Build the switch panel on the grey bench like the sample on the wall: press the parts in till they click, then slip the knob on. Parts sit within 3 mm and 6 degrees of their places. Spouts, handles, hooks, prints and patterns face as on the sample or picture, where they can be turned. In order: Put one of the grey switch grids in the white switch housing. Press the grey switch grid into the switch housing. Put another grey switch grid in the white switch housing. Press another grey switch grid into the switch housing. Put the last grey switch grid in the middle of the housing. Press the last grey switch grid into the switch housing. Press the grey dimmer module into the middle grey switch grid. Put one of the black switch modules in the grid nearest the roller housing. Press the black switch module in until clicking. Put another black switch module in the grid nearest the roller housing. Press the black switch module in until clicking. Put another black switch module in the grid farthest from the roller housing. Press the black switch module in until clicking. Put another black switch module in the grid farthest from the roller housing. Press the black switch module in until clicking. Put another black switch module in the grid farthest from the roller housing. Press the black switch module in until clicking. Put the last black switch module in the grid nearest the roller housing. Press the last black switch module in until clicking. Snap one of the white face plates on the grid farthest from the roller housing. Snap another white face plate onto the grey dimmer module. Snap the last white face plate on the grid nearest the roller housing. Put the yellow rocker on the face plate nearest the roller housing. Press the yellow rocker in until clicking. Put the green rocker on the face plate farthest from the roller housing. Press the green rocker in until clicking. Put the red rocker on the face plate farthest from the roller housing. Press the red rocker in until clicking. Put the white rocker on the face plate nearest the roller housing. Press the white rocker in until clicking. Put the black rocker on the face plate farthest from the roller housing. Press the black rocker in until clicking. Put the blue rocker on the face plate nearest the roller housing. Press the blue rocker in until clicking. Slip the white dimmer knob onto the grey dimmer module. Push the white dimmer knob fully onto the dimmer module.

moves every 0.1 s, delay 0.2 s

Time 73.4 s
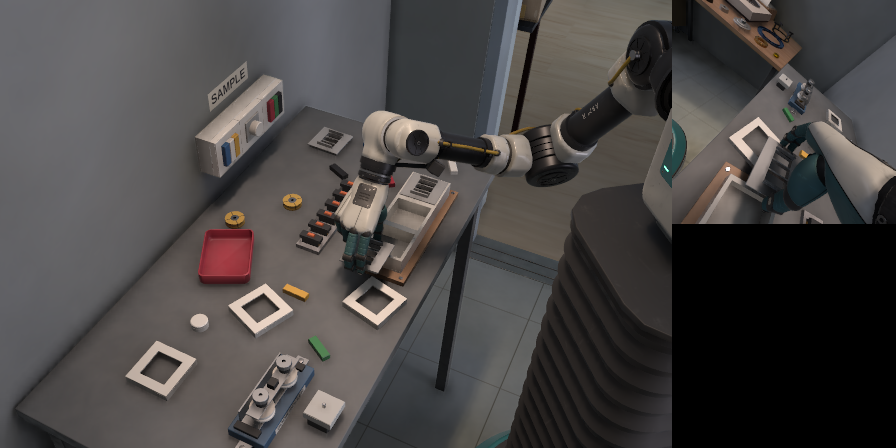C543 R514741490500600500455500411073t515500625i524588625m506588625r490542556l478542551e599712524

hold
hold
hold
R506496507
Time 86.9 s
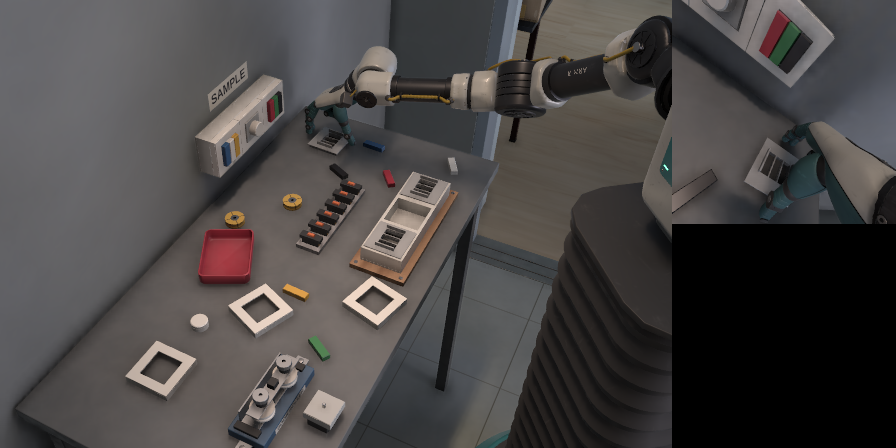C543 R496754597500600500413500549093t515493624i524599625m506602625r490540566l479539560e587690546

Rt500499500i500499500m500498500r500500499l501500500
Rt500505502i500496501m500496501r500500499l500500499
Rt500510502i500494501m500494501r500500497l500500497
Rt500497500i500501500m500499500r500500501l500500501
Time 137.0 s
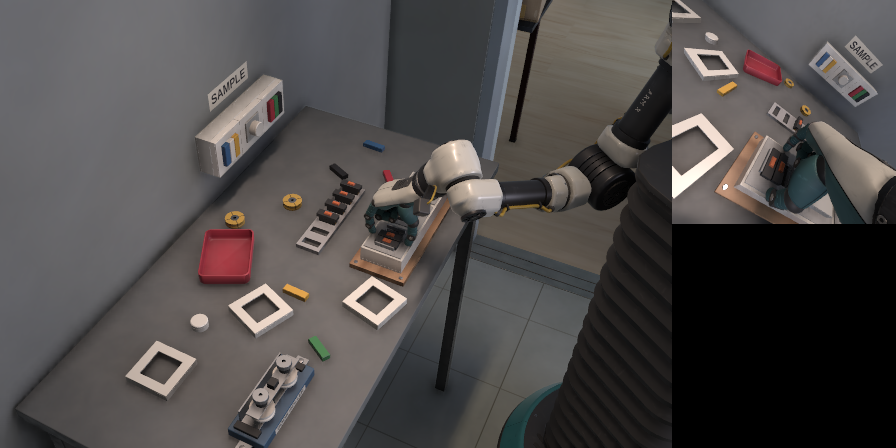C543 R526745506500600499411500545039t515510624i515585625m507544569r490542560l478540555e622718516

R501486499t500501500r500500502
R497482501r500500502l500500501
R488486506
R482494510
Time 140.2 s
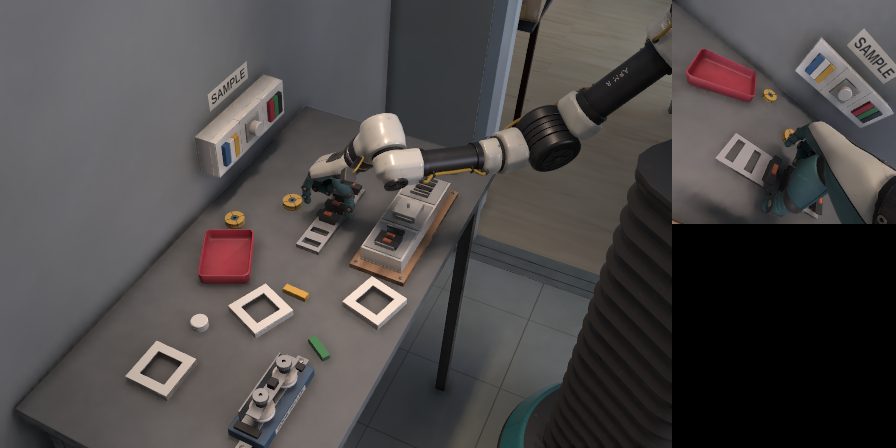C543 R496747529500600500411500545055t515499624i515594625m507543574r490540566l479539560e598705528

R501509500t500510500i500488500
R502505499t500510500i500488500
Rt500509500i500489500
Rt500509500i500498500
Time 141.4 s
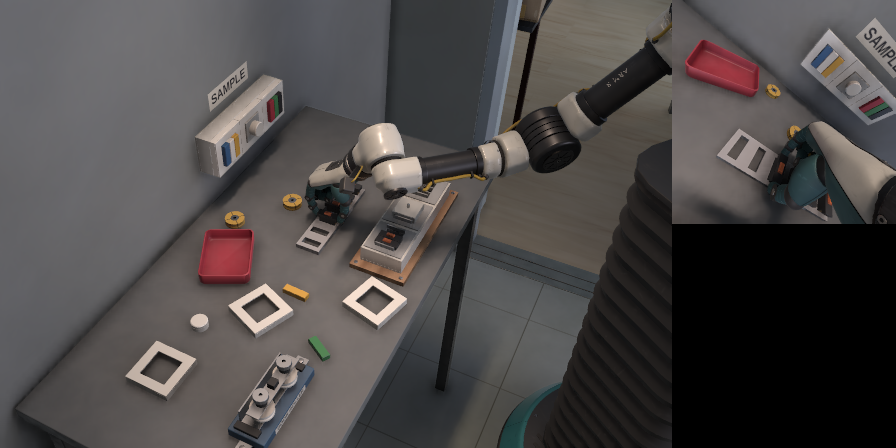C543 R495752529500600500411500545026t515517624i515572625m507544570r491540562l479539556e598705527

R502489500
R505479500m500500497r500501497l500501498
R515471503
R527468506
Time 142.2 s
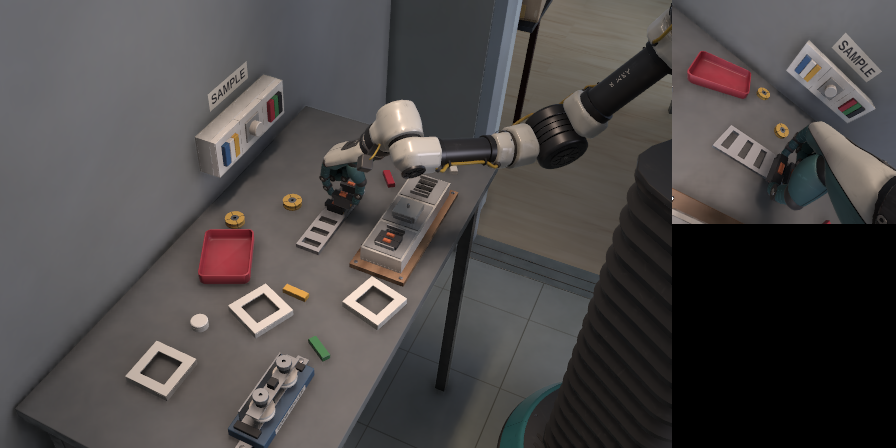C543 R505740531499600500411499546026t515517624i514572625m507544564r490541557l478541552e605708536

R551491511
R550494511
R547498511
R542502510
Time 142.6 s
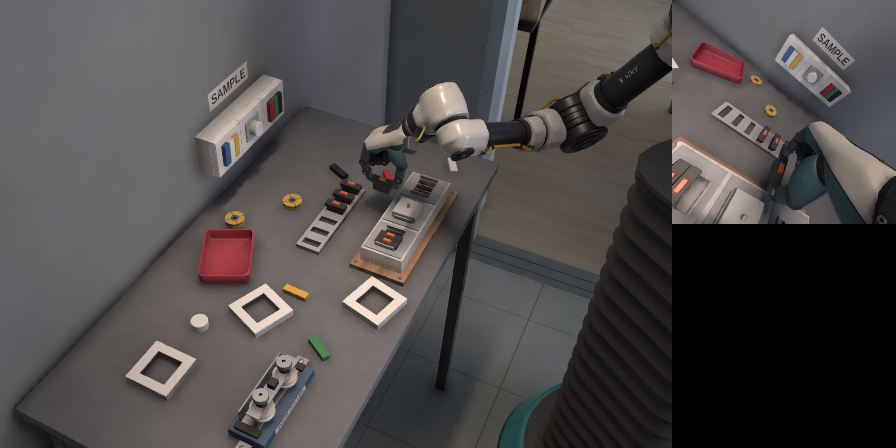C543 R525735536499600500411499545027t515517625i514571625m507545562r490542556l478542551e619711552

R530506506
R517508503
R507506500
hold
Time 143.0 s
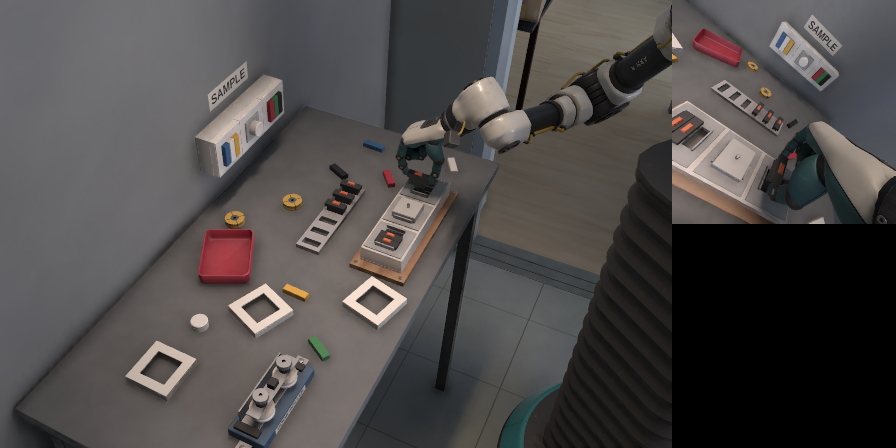C543 R542735540499600500411499545027t515517625i514571625m507545562r489542556l478542551e632707568

hold
hold
hold
hold
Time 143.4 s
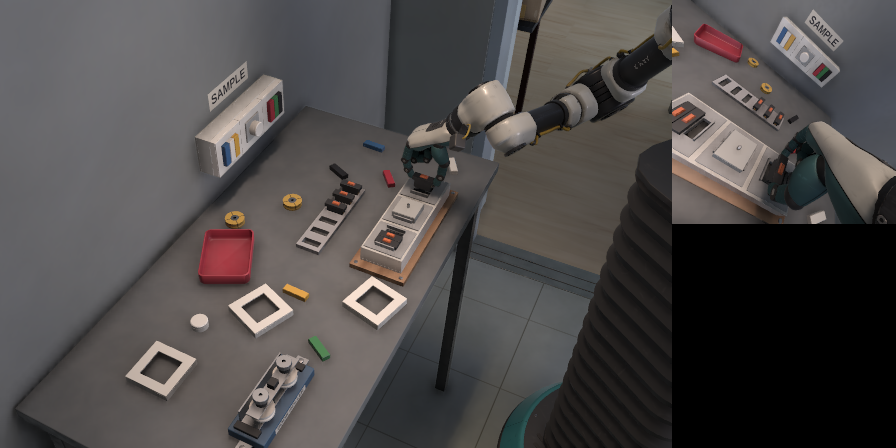C543 R543737541500600500411500545027t515517625i514571625m507545562r489542556l478542551e634706569

hold
R499499498
hold
hold
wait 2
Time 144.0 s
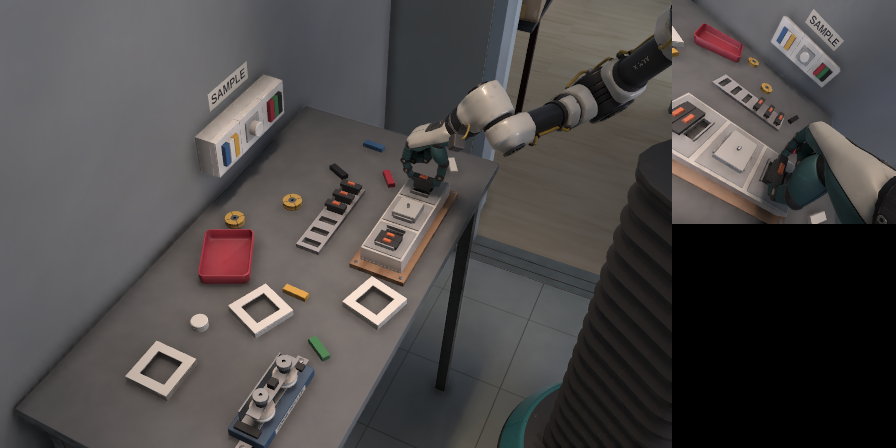C543 R543737540500600500411500545027t515517625i514571625m507545562r489542556l478542551e634707569

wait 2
R500500499
R500502499
R500504499
R500505499
R499505499
R499505499
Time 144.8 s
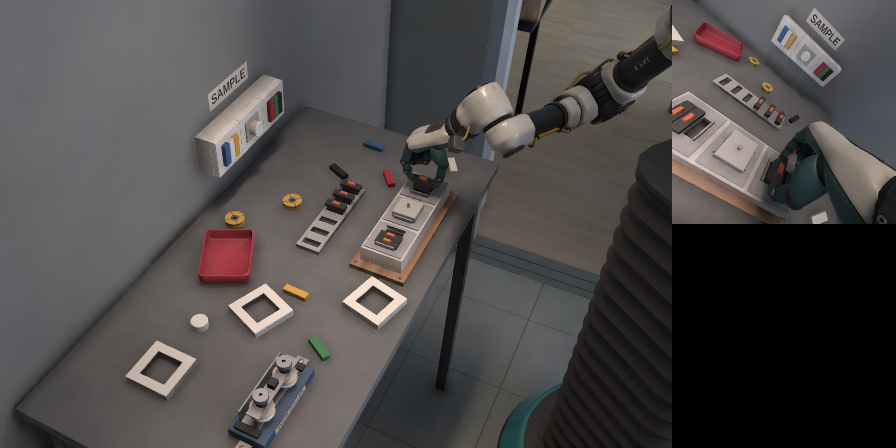C543 R543739541500600500411500545027t515517625i514571625m507545562r489542556l478542551e634707568

R500504499
R501504499
R501505499
R500505498
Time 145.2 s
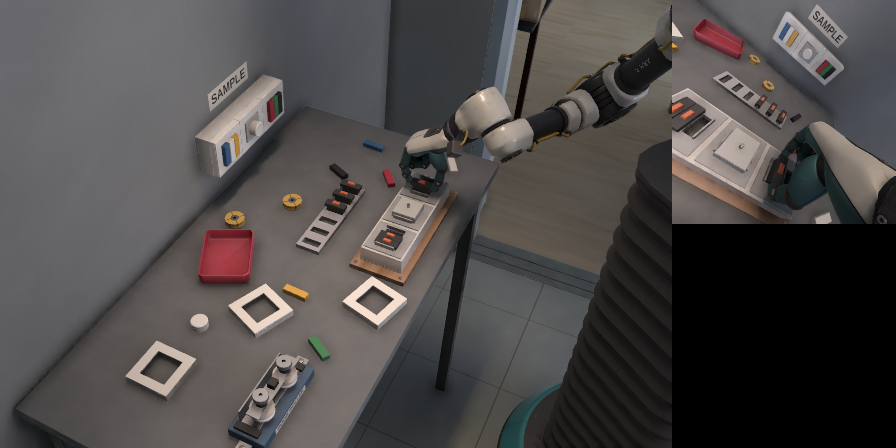C543 R543741541500600500411500545027t515517625i514571625m507545562r489542556l478542551e636708567

R500505499
R500504499
hold
hold
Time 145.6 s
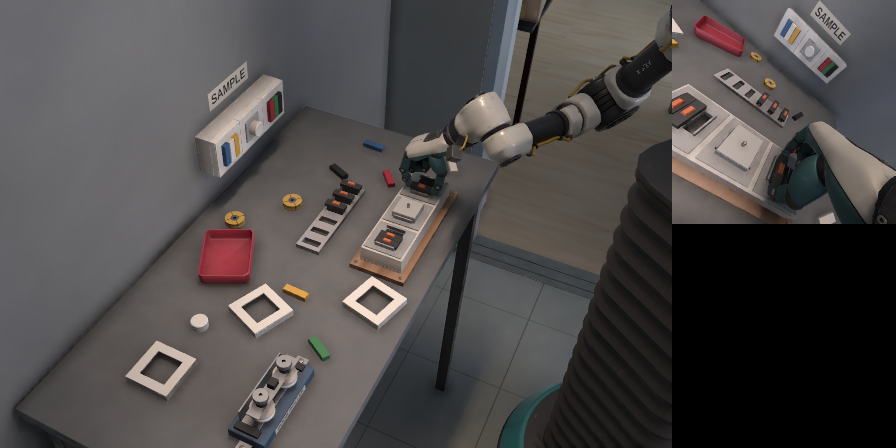C543 R543744541500600500411500545027t515517625i514571625m507545562r489542556l478542551e636709565

R500499499
hold
hold
Rt500508499i502492499
Rt501500500i500499500
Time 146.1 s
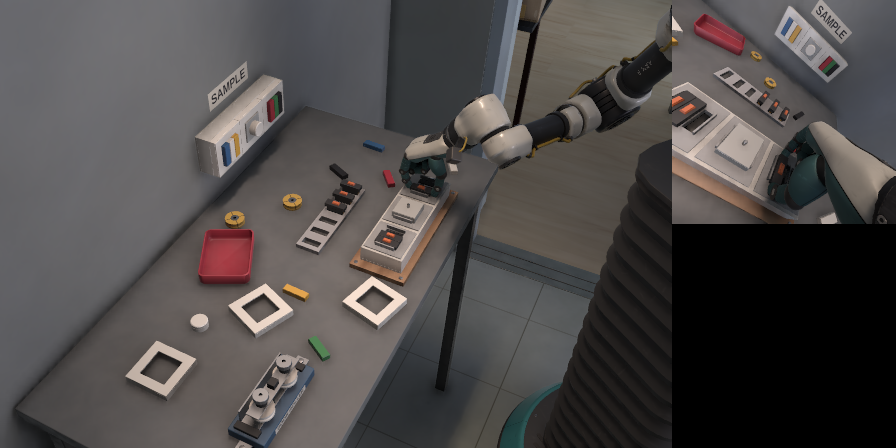C543 R543744541500600500411500545027t515517625i514571625m507545562r489542556l478542551e637710565

Rt500498500i500502500
Rt500496500i499504500
Rt500492500i500511500m500499503r500499502l500499501
Rt500494500m500499507r501497503l501498505
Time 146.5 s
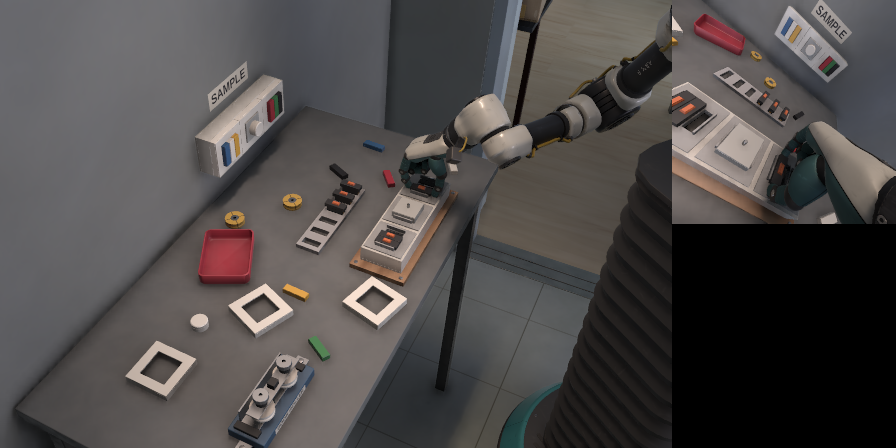C543 R543744541500600500411500545031t515514625i514574625m507545562r489542556l478542551e637710565

Rt500498500i501506500m500498507r500498506l500499503
Rt500501500m500500506l501499505
Rt500502500m500500505r500500503l500500503
R500498498r500500502
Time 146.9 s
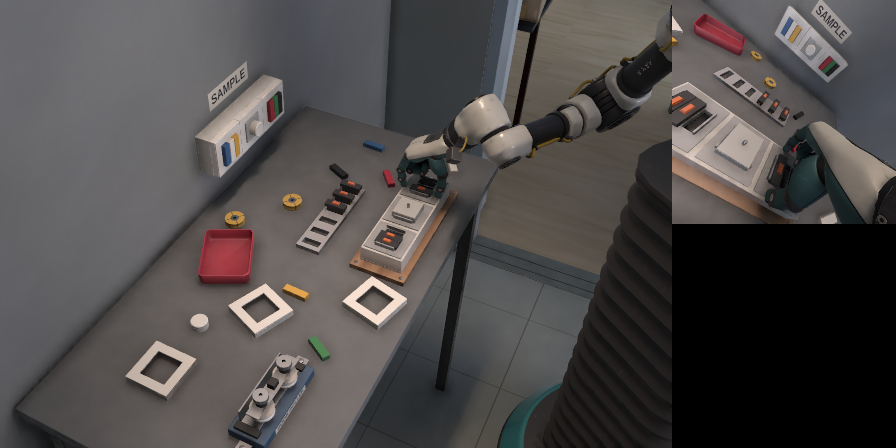C543 R543744541500600500411500545039t515509625i515583626m507543569r490540561l478541554e637710565

R500493498r500500502l500500502
R500485499r500500502
R495483502m499501501r500500502
R486488507r500500502l501499501
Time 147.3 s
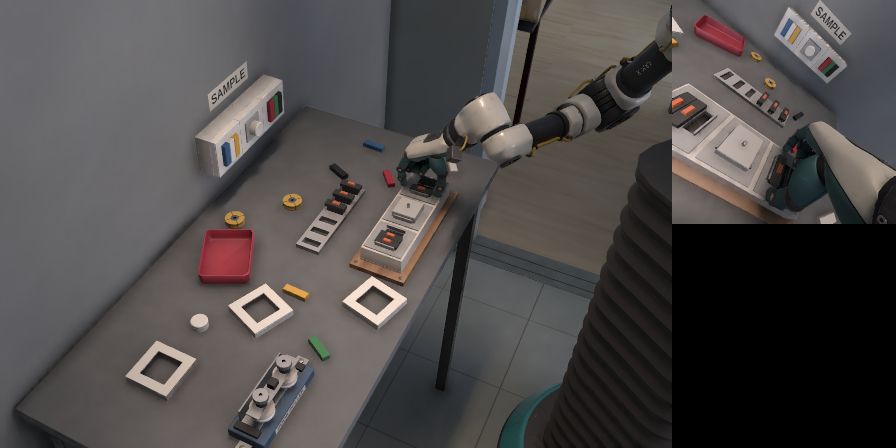C543 R543743540500600500411500545038t515510625i515583626m507543573r490540564l478540558e636709565

R481496509
R481502509
R487507506
R495510503
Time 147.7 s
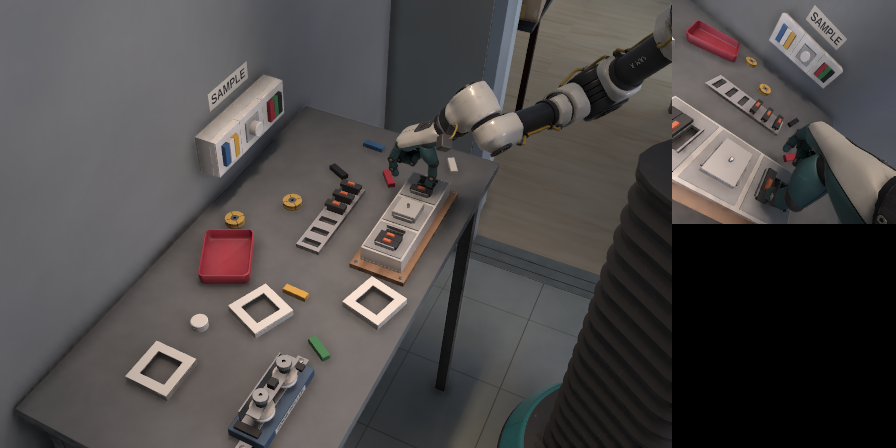C543 R536740544500600500411500545038t515510625i515583626m506544574r490540566l479539559e630705569

R501511500
R504515501
R503516501
R503517502t501501500
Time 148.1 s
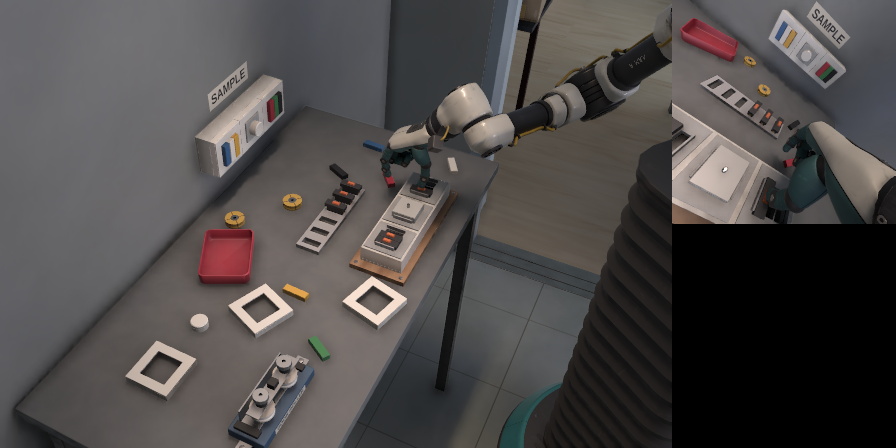C543 R535742545500600499411500545039t514510624i515583626m506544574r490540566l479539559e629706568

hold
hold
Rt501501501
R503513501t501495502i500506500
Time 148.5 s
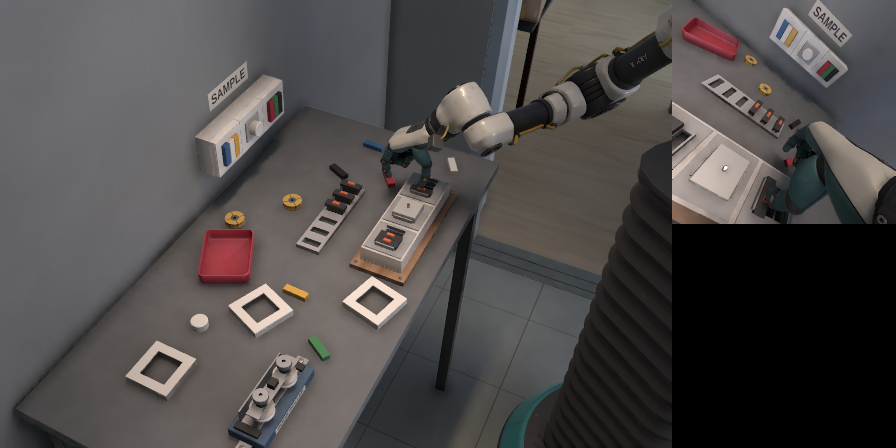C543 R535742545501600498411502545039t515510623i515583626m506544574r490540566l479539559e629705569

R503505501t501488501i500511500
R500495500t501486501
R487490499502500502500t500484499
R472486497t499494499
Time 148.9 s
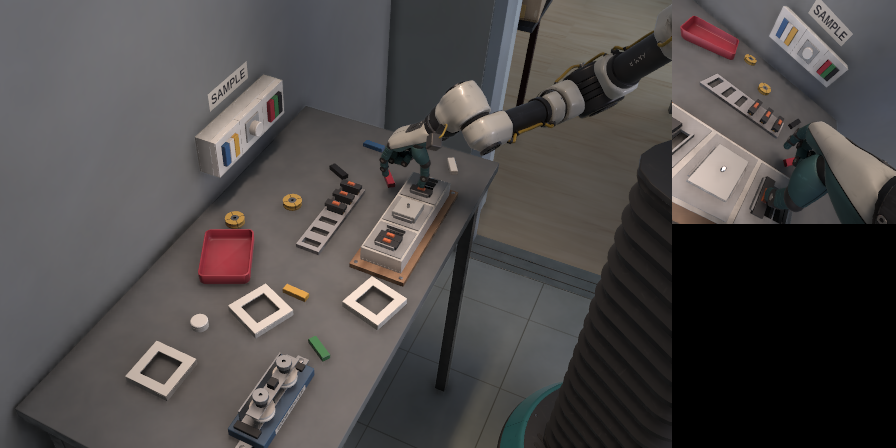C543 R535742546502600499411502545052t516502625i515593626m506544574r490540566l479539559e628704570

R457492496t499501500
R448501496t499504500
R447510497
R453516498
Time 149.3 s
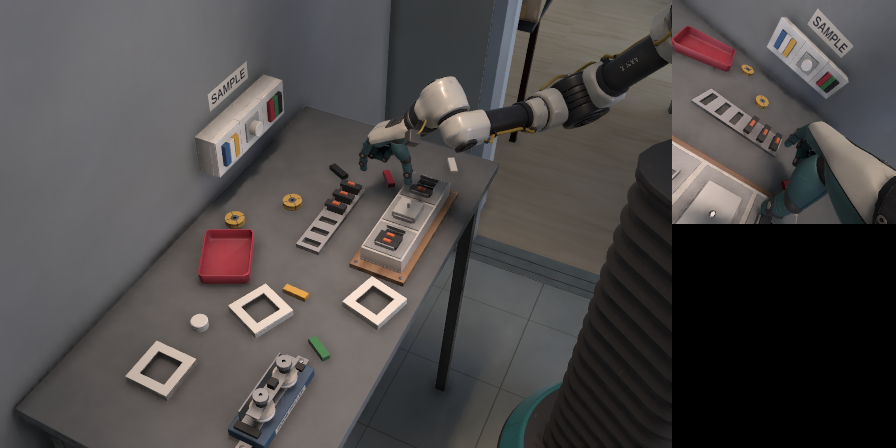C543 R519739545501600500411501545057t515497624i515594626m506544574r490540566l479539559e616707558

R468517499
R483514499
R494507500
hold
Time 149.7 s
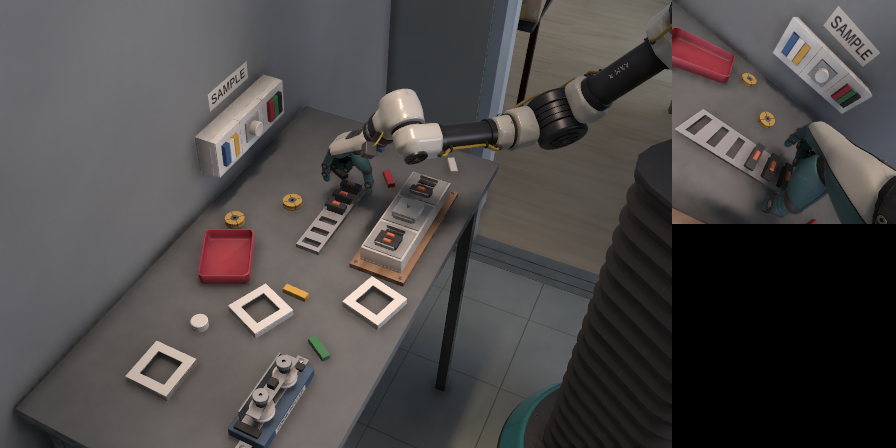C543 R504746545501600500411501545055t515499624i515594626m506544574r490540566l479539559e607707546

hold
hold
R501499500
R501502500t500513500i500489500
R501507500
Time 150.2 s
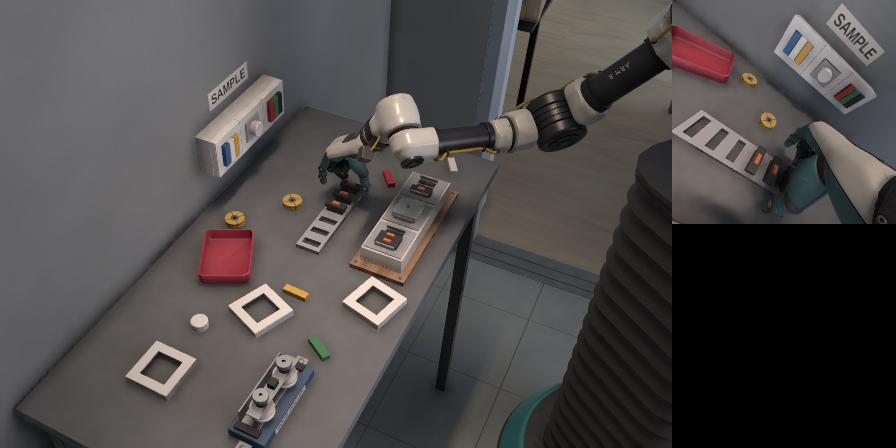C543 R503747545500600500411500545055t515499624i515594626m506544574r490540566l479539559e606706544

R501510500t500512500i500490500
R501510500t500511500i500490500
R501507500t500510500i500489500
R501503499t500509500i500488500
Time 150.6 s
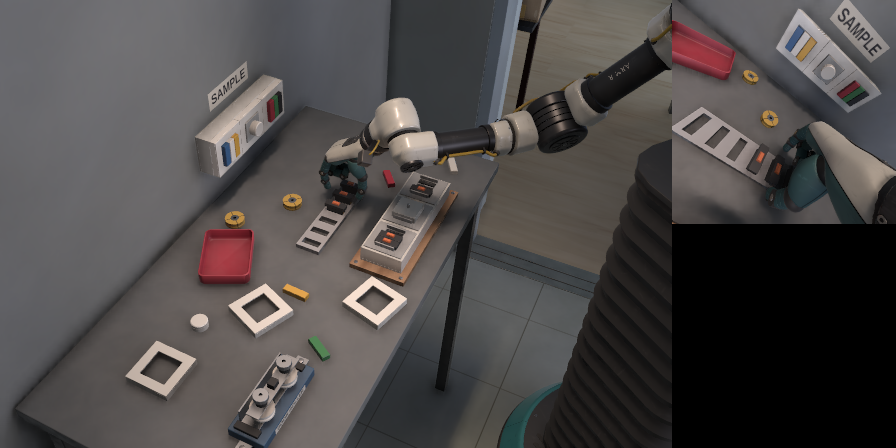C543 R503751545500600500411500545036t515513624i515582626m506544574r490540566l479539559e606707544

Rt501500500i500497500
Rt501502500i501494499m500500499
Rt501508498i501489497m501500497r500500497l500500498
Rt500514498i501486497
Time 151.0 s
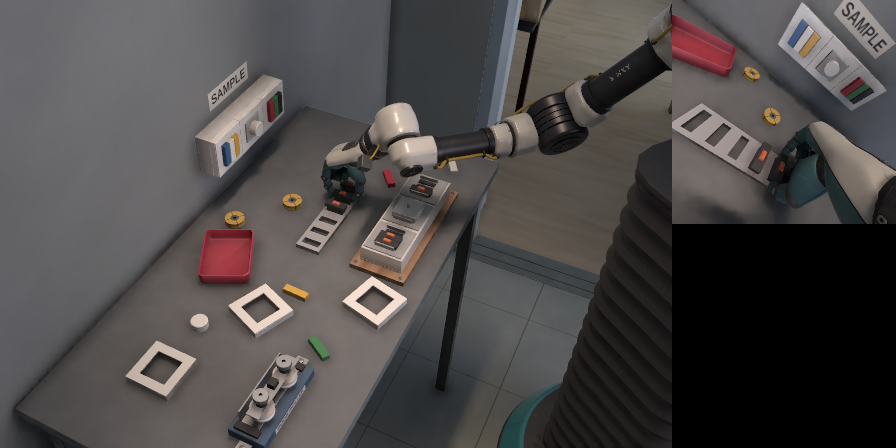C543 R503752545500600500411500545027t515518625i515575626m506544574r490540566l479539559e606707543

Rt501514497m500500497r500500497l501500497
Rt501516497i502486497m500500497r500500497
Rt501515497m500500497l501501498
Rm500500497r500500497l500500498
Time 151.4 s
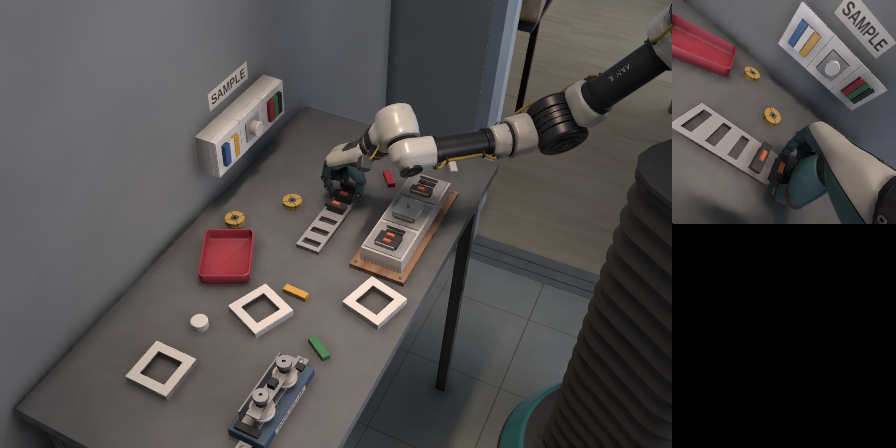C543 R503752545500600500411500545025t515518624i515573625m506544571r490540563l479539557e606707543

hold
R501498500i501485497m500500497r500501497l500500498
hold
Rm500500497r500501498l500501498
hold
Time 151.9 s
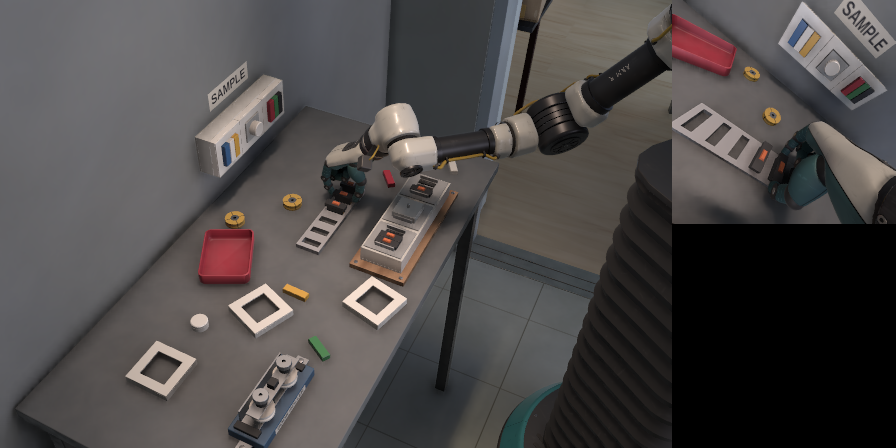C543 R503752545500600500411500545025t515519624i515573625m506544567r490540559l479540554e606707543

hold
R503489500m500501499r500501499l500501499
R507479500
R519471500
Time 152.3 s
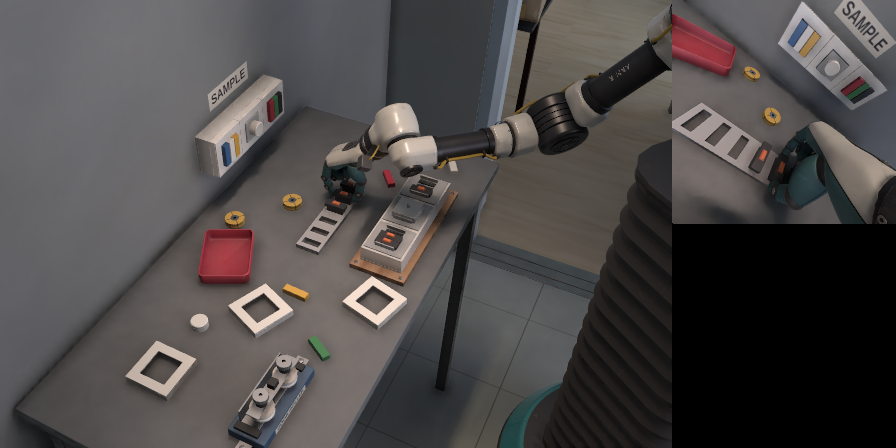C543 R503752545500600500411500545025t515519624i515573625m506544564r490541557l478541552e606707543

R532469499r499501499
R543471499
R549475499
R552481498
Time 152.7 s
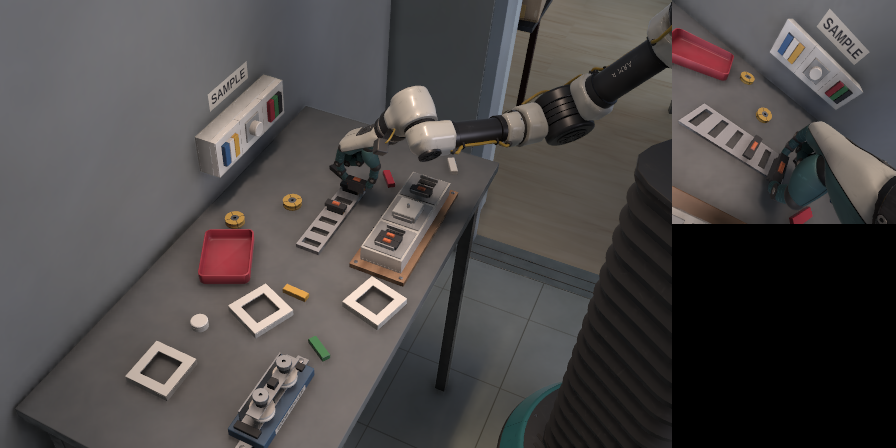C543 R512742545499600500411499545026t515519624i515573625m506545563r490542556l478541551e611707551

R552485498
R550490498
R545496498
R533502498
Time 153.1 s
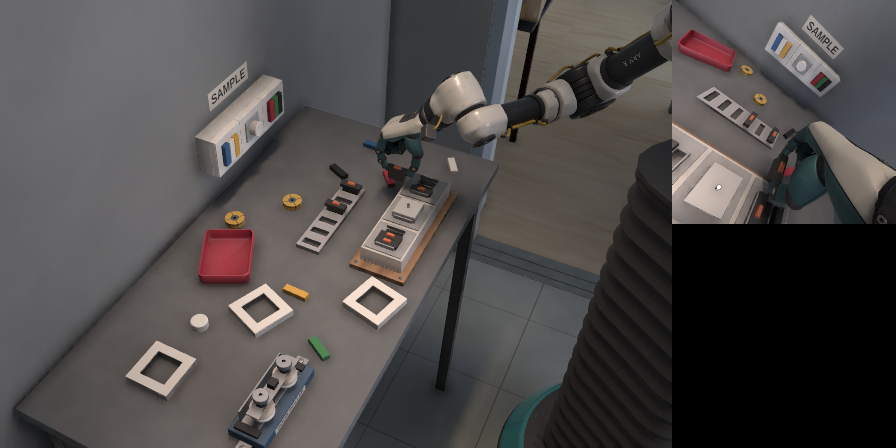C543 R533734545499600500411499545026t515519624i515573625m506545563r490542556l478541551e625704568

R519506498
R508505498
hold
hold
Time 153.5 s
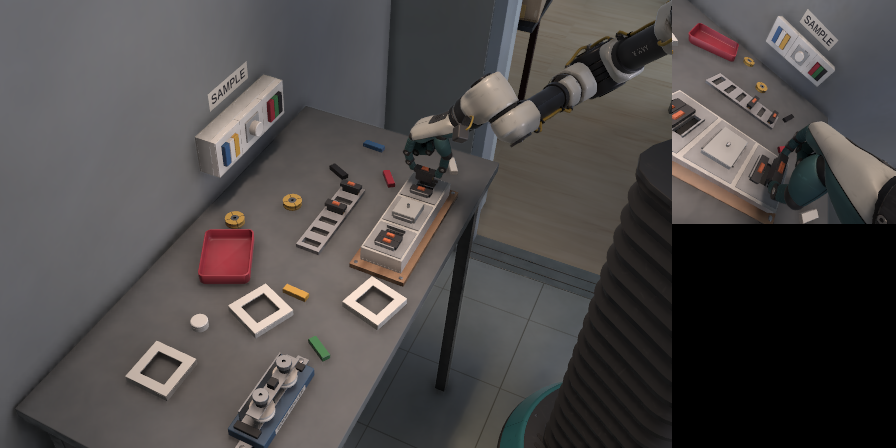C543 R545736544499600500411500545026t515519624i515573625m506545563r490542556l478541551e634699578

hold
hold
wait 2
R499499498
hold
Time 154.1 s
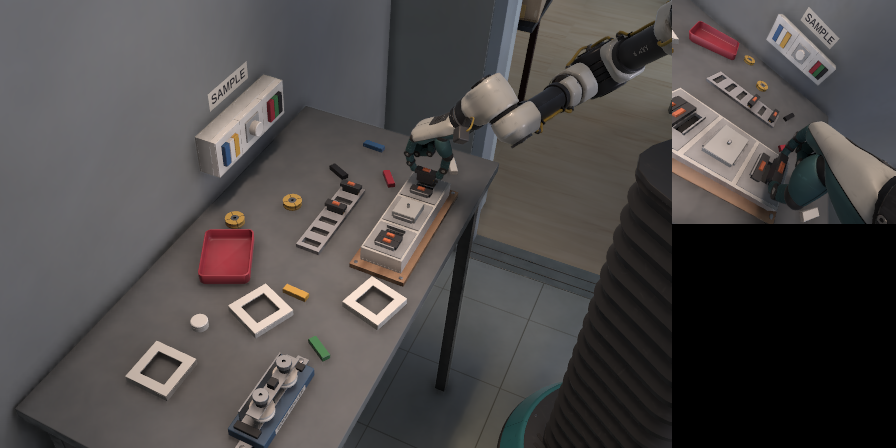C543 R545736544500600500411500545026t515519624i515573625m506545563r490542556l478541551e634699578

hold
Rt500514497r500501500
hold
hold
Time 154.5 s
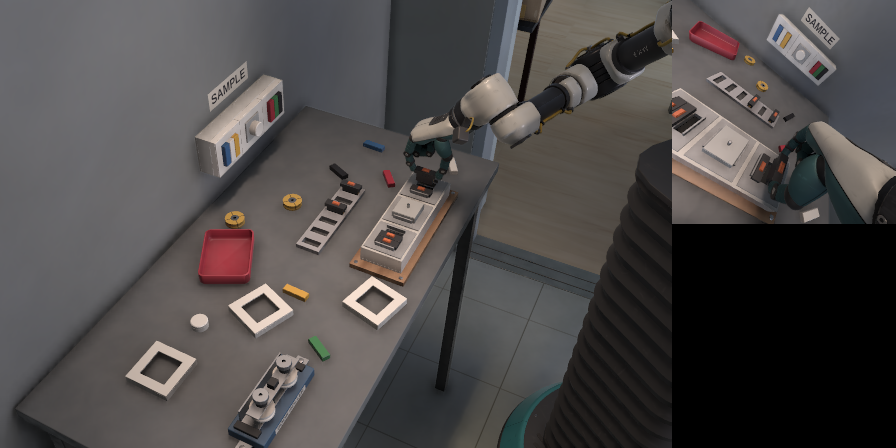C543 R545736544500600500411500545026t515519624i515573625m506545563r490542556l478541551e634699578

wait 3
R500500499
R500502499
R500504498
R500505498
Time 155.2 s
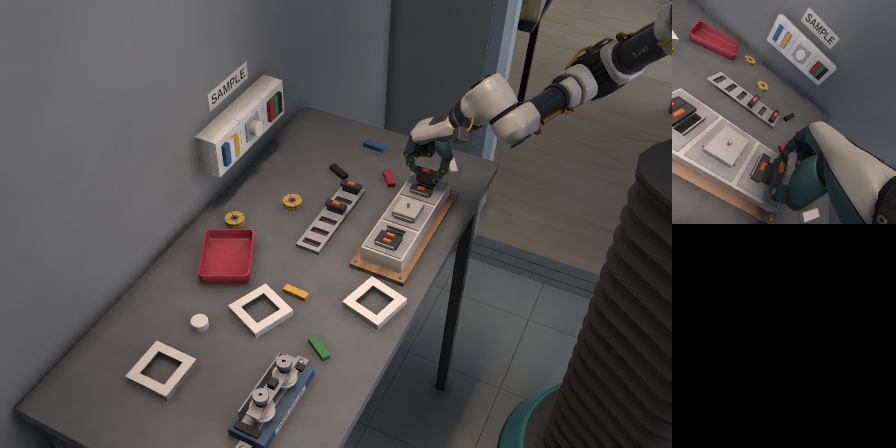C543 R545736544500600500411500545026t514518624i515573625m506545563r490543556l478541551e634699578

R500505498
R500505499
R500505499
R500505499
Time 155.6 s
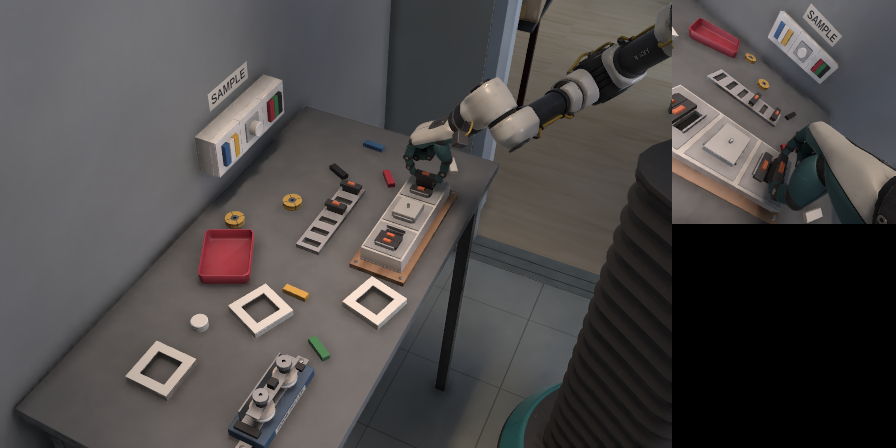C543 R545739544500600500411500545026t514518624i515573625m506545563r490543556l478541551e636702576

R500505498
R500504498
R500505498
R500505499
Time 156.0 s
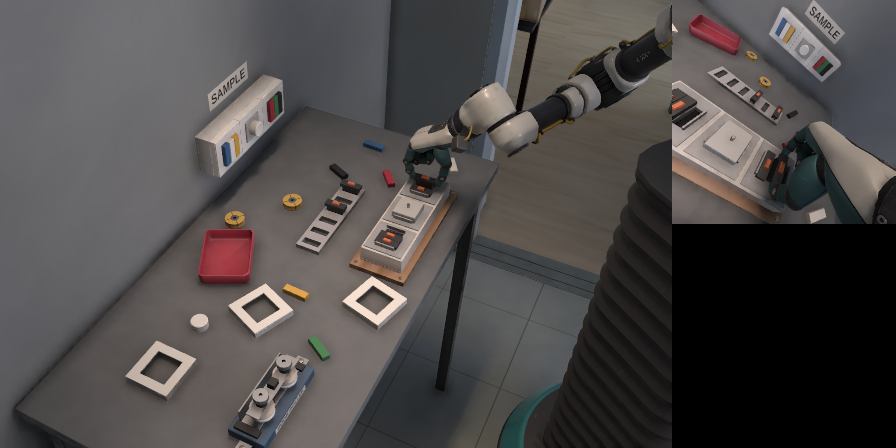C543 R545742544500600500411500545026t514519624i515573625m506545563r490543556l478541551e637703574

R500505499
R500504499
hold
hold
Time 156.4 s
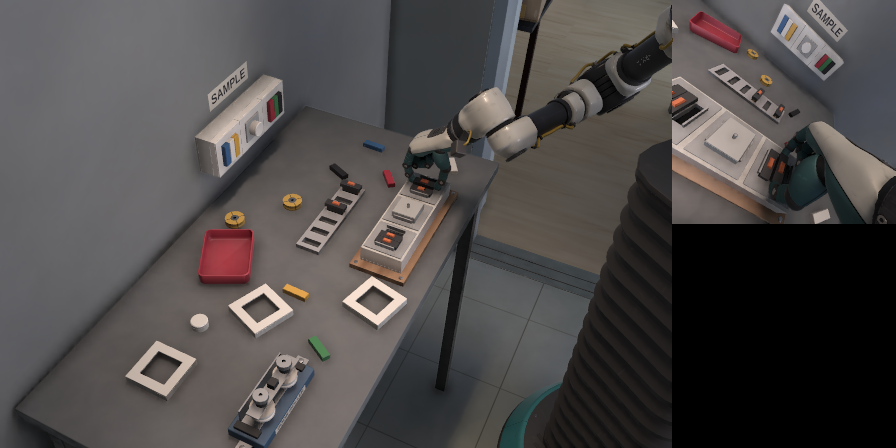C543 R545744544500600500411500545026t514518624i515573625m506545563r490543556l478541551e638705572

Rt501513498i502487498
Rt500506499i501494499
Rt500499500i500501500
Rt500497500i500502500
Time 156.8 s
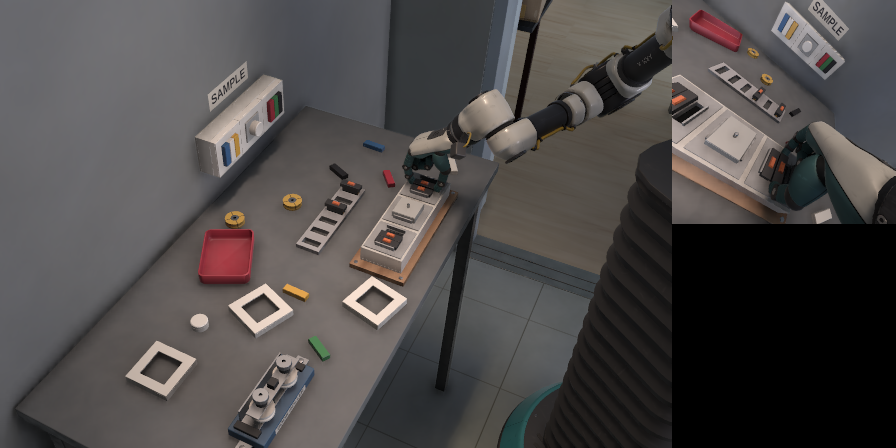C543 R545745544500600500411500545026t514518624i515574625m506545563r490543556l478541551e638705572

Rt500496500i500504500
Rt501492500i500509500m500499504r500498502l501499502
Rt501495500i500507500m500500506r500499504l500499503
Rm500500506r500499503
Rm500500506r500499506l501499505
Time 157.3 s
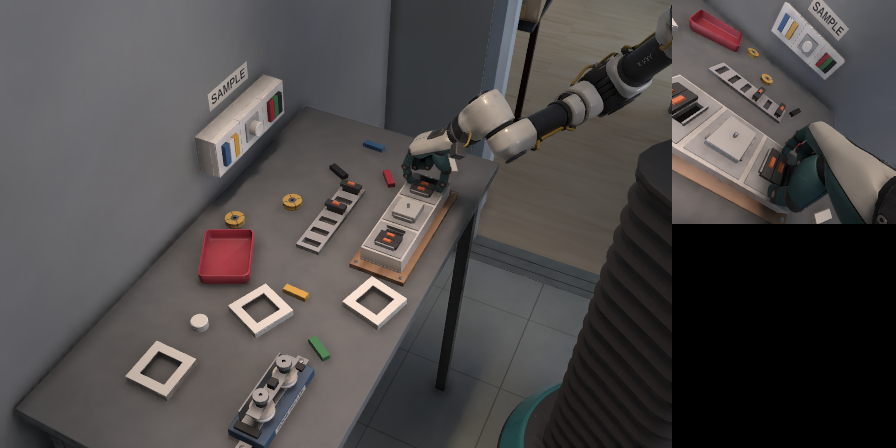C543 R545745544500600500411500545034t514513624i515579625m506545564r490542557l478541552e638705572

Rm500499505
Rr500499504l501499504
R500492499r500500502
R500484499m500500501r500500502
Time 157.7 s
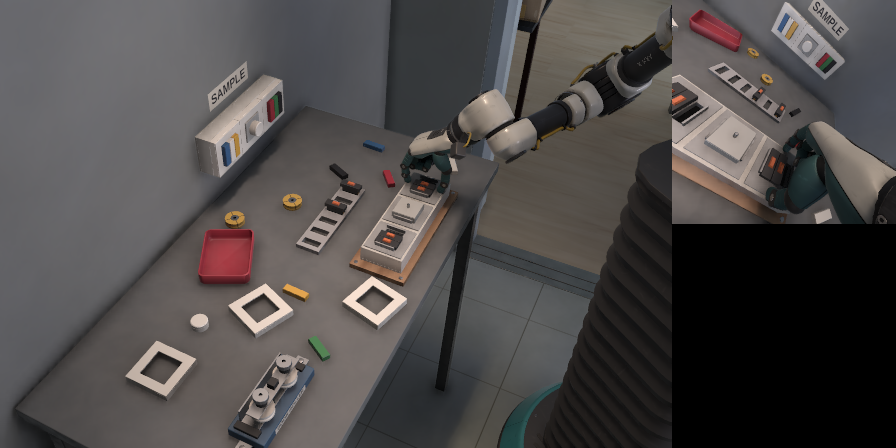C543 R545745544500600500411500545038t515510624i515583625m506544572r490540563l479540557e638705572

R493483502
R484489507
R480497509
R481503509
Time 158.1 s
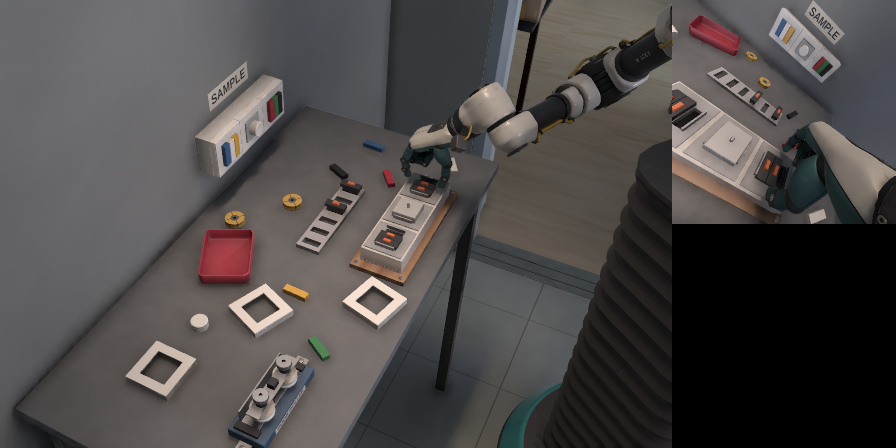C543 R544740545500600500411500545038t515510624i515583625m506544574r490540566l479539559e635702575

R488507506
R496510502
R502511500
R504515501t500501501
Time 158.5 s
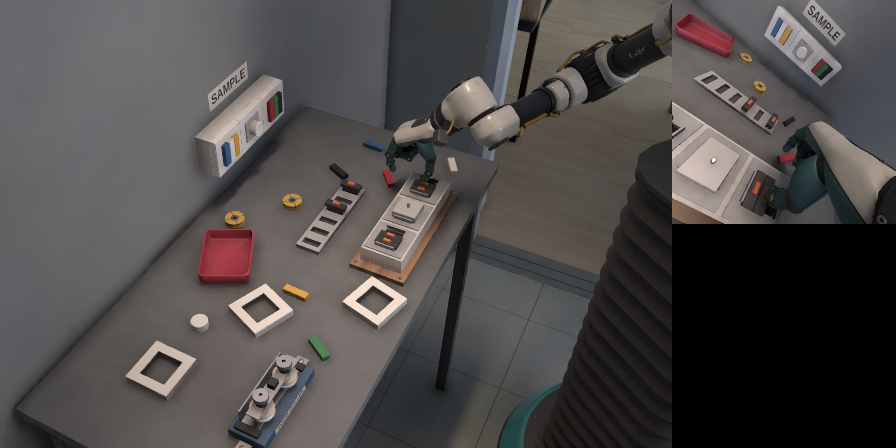C543 R537741549500600500411500545038t515510624i515583625m506544574r490540566l479539559e631700576

R503516502
hold
hold
hold
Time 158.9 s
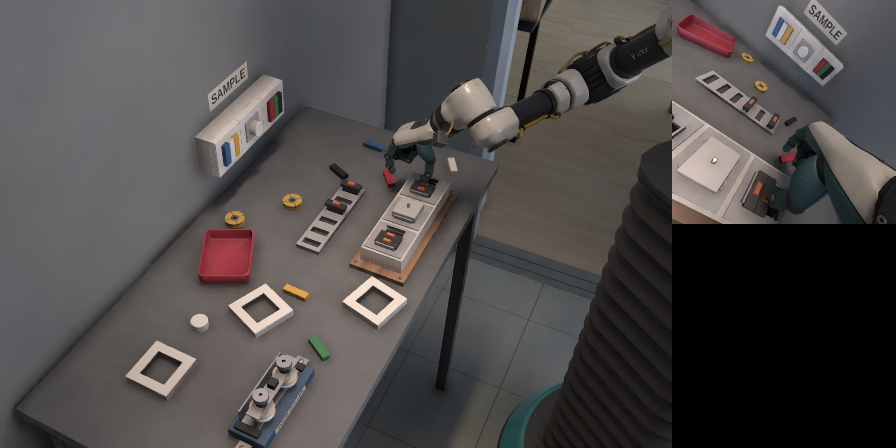C543 R537742548500600499410501544037t515511624i515583625m506544574r490540566l479539559e630700575

hold
R504505502t501491501i500509500
R501496502t501486501i500512500
R488490502t500483500i500509500
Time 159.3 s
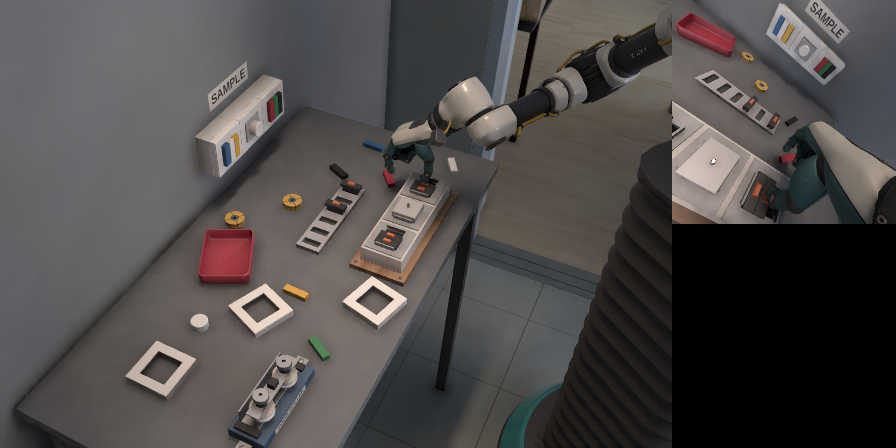C543 R537742549501600498410502545038t515510624i515583625m506544574r490540566l479539559e630699576

R474486501t499490499
R461492501t499500500
R451501503t499503500
R450510504t500504500
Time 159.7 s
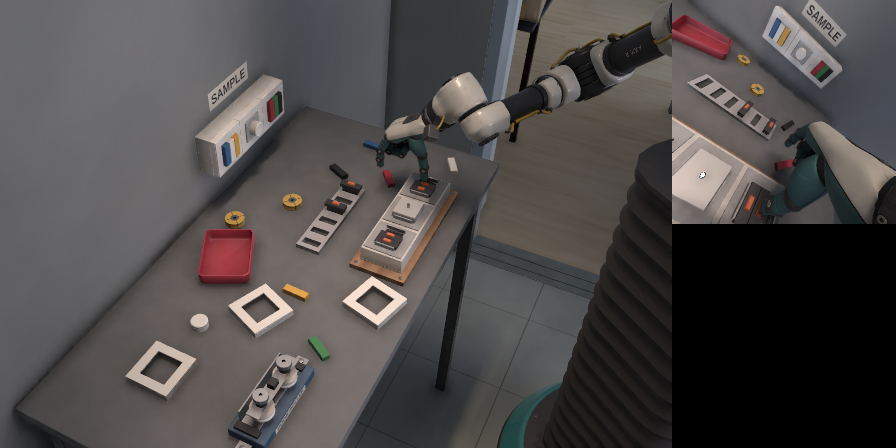C543 R532739550501600499411501545059t516495625i515594626m506544574r490540566l479539559e626700575

R455516504
R470517502
R484514501
R495507501
